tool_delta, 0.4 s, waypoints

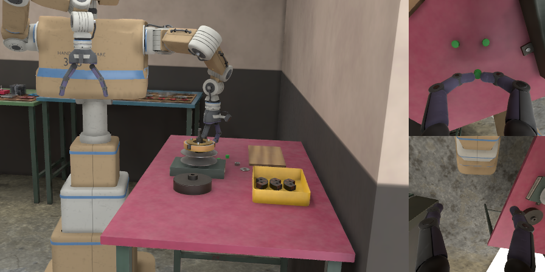R -406 233 1557, 0 100 0, 100 0 9, 126, tips 0 -74 146, 0 74 147. L 42 462 1762, 0 100 0, -58 0 -82, 8, tips 0 14 130, 0 -11 131. Base. Camera 513, 1 23 97, 100 -3 0

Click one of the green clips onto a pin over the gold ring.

R500499500500500500500 L523621400500500499492t500488493i500519488 B500500500
